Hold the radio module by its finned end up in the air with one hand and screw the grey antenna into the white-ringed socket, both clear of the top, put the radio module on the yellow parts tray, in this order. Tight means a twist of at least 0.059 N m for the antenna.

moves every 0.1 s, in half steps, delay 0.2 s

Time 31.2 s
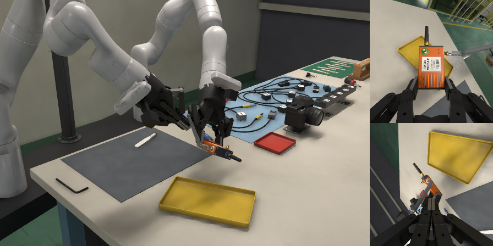C524 R506583440568569523427567514000e427496490 L520604454493565424415456470049e515504576

R511524432
R495548442e539526447
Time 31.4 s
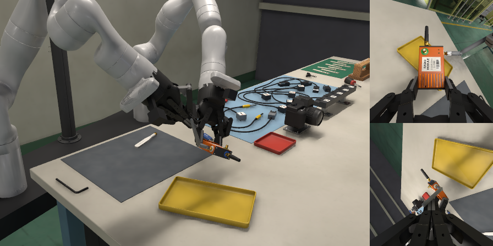C524 R510581431568570523427567514000e434499484 L520604454493565424415456470049e514504576

R482562463
R467568492
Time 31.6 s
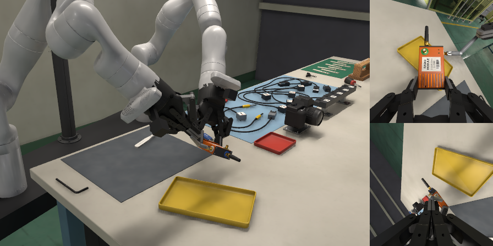C524 R510584426568570523427566514000e437501481 L520604454493565424415456470049e515504576

R461558519
R460544546
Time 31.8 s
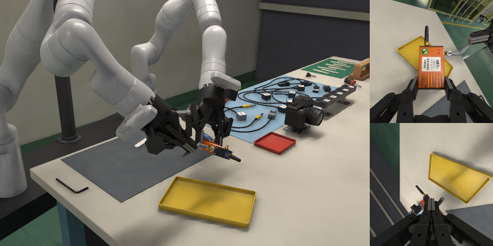C524 R506593423568570523427567514000e441504475 L520604454493565424415456470049e515504576

R468522563 L500498500497500501500
R480492571e451466556
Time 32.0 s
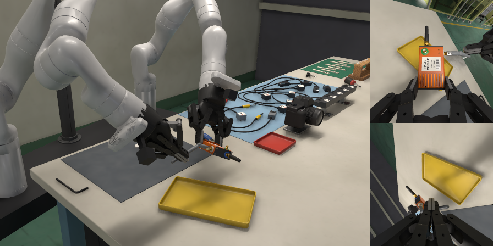C524 R503598426568570523427567514000e442505475 L520604454493565424415456470049e514504576

R494468565e438460558
R509448551
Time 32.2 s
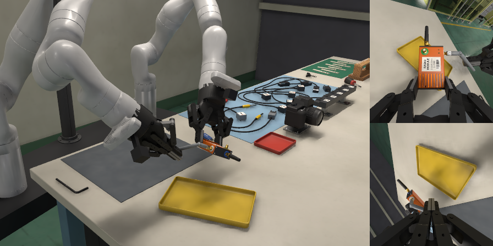C524 R499598435569569523427567514000e436501483 L520604454492564424415455471049e516505576

R524438531
R535432501
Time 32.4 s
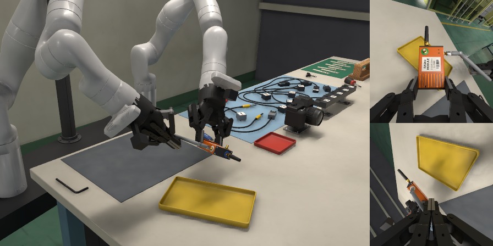C524 R499595440568569523427567514000e433498486 L520604454492564424415455471049e516505576

R540444473
R537464449500500500500 L500500500501500498500
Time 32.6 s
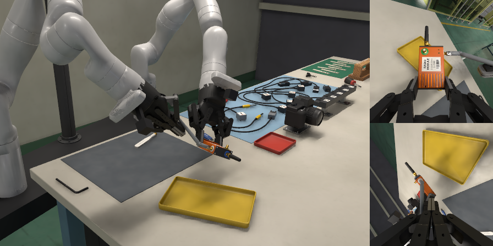C524 R503587442568569523427567514000e427496490 L520604454492564424415455471049e516505576

R529490434
R516516428e549528442
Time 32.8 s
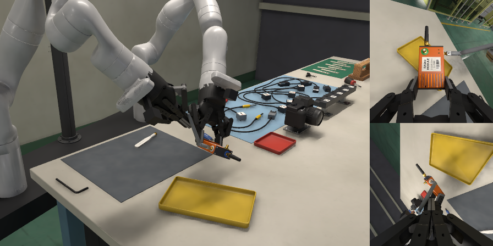C524 R508581437568570522427567514000e430497488 L520604454493564424415456471049e516505576

R501538435e543528442
R486558456e536526452
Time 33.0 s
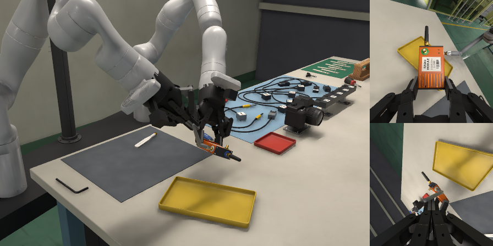C524 R510581431568570522427567514000e433499485 L520604454493565424415456470049e515505576

R473566479
R462564509
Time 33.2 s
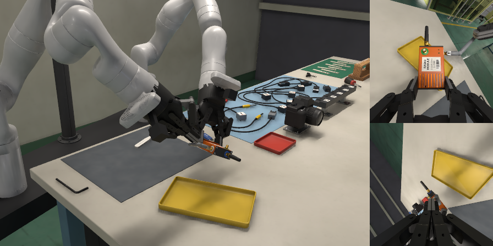C524 R509588423568570523427567514000e440503477 L520604454493565424415456471049e515504576

R460550536
R465530558
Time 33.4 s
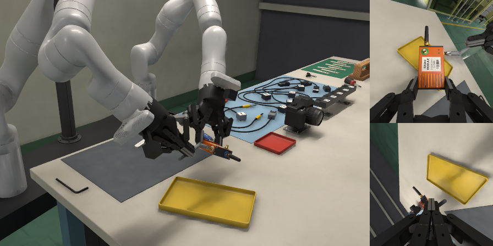C524 R506594423568570523427567514000e441504475 L520604454493565424415456471049e515504576

R475504568
R489476570e442464557
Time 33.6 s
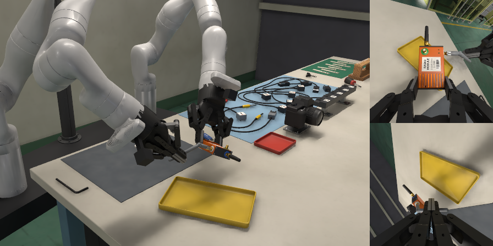C524 R501599430568569523427567514000e440503479 L520604454493565424415456471049e515504576

R503456558e437462554
R519440539e445470542
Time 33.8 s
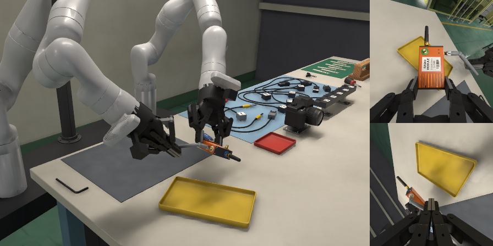C524 R499597437569569522428567514000e434499485 L520604454493565424415456471049e515505576

R532434512
R539438483
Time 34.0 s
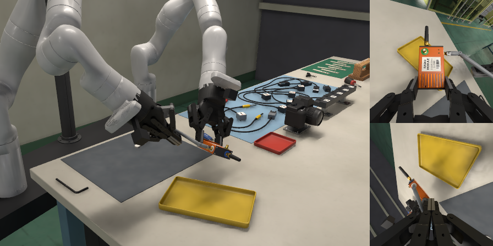C524 R501591442569569522427567514000e428496489 L520604454493565424415456471049e515505576

R538454457
R532480437
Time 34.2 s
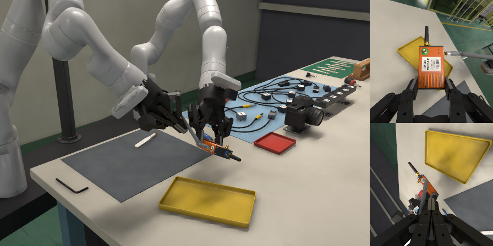C524 R505584441568569522427567514000e427495490 L520604454493565424415456471049e515505576

R522504429
R508530433
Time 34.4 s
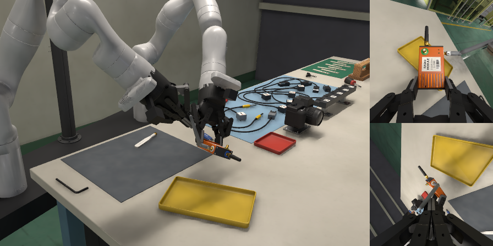C524 R508581436568570522427567514000e428496489 L520604454493565424415456470049e515505576

R491552447
R477564468e527520460
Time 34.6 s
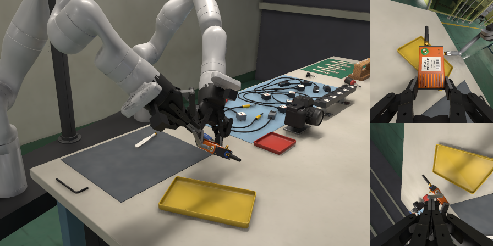C524 R510584427568570523427566514000e437501480 L520604454493565424415456471049e515504576

R466566496e512510481
R461556525e500500506
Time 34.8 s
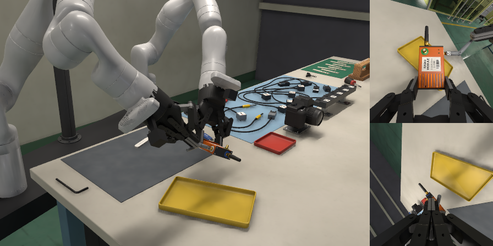C524 R508589423568570523427567514000e439503478 L520604454493565424415456471049e515504576

R464540549e485490527
R471512566
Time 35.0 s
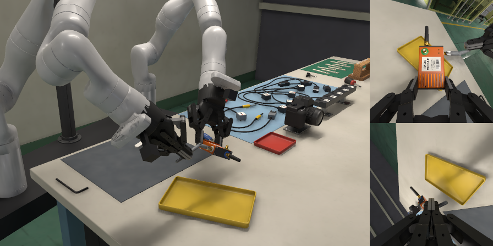C524 R505596424568570523427567514000e441504475 L520604454493565424415456471049e515504576

R482488572
R497462564
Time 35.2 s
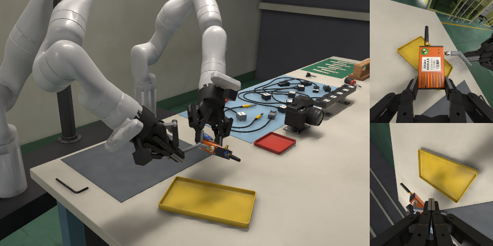C524 R501599430568569523427567514000e440503477 L520604454493565424415456471049e515504576

R512446548
R527434521
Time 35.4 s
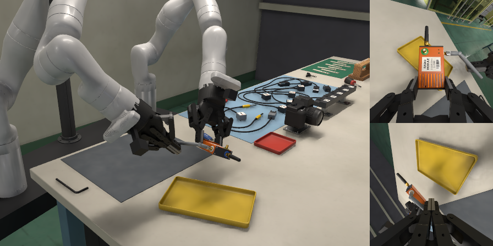C524 R499597438569569522427567514000e435500483 L520604454493565424415456471049e515505576

R537436495
R540448464e509504484
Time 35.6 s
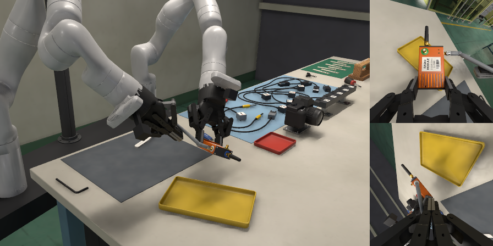C524 R501590442569569522427567514000e429496489 L520604454493565424415456471049e515505576

R536468446
R526496431
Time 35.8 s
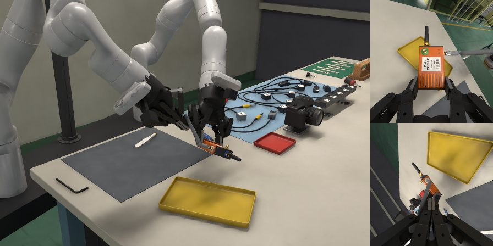C524 R505583440568570522427567514000e427495491 L520604454493564424415456471049e515505576

R515520431
R498544439
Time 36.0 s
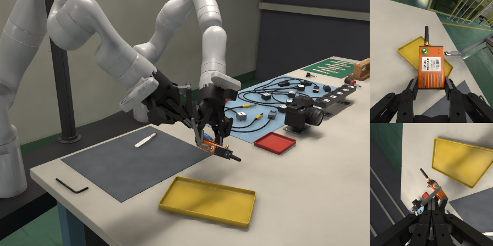C524 R509581434568570522427567514000e430497487 L520604454493565424415456471049e515505576

R481558459
R469568486
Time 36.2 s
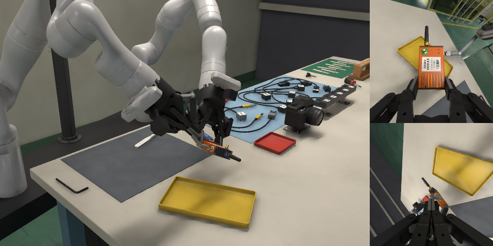C524 R510584426568570522427567514000e436500481 L520604454493565424415456471049e515504576

R464562516e504504495
R462548543e486490517
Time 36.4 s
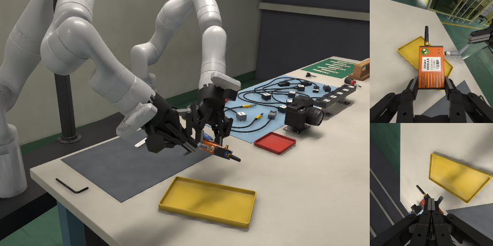C524 R506593423568570523427567514000e441504475 L520604454493565424415456471049e515504576

R465524558
R476496572
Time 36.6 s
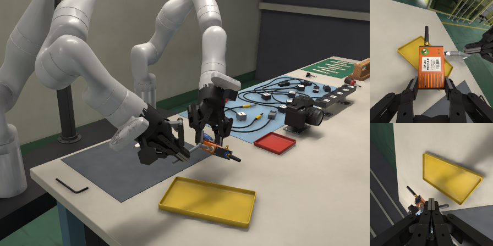C524 R503598425568569523427567514000e441504475 L520604454493565424415456471049e515504576

R489476563
R502466549
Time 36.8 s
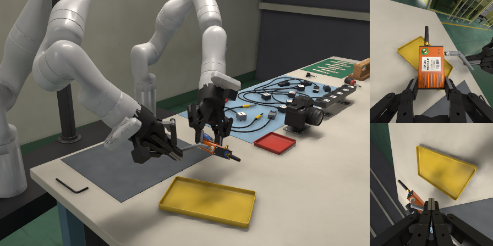C524 R500599433568569523427567514000e439502479 L520604454493565424415456471049e515504576

R510466528
R514468517
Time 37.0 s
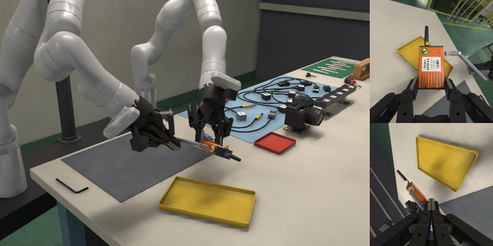C524 R499596439569569522427567514000e433499485 L520604454493565424415456471049e515505576

R512474510
R511480505
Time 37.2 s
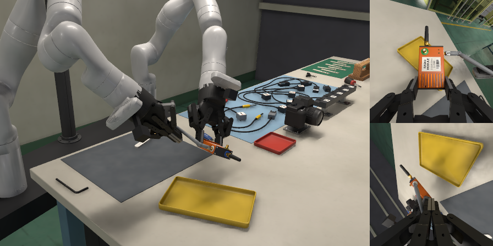C524 R500592441568569522427567514000e429497489 L520604454493564424415456471049e515505576

R510482501
R508486502
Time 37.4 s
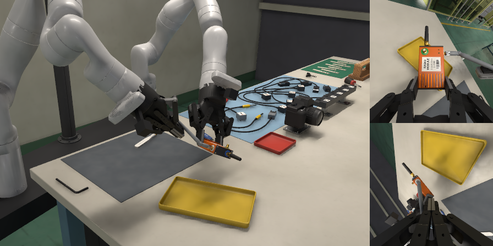C524 R502589442568570522427567514000e427496490 L520604454492564423415455471049e516505577

R506488502
hold
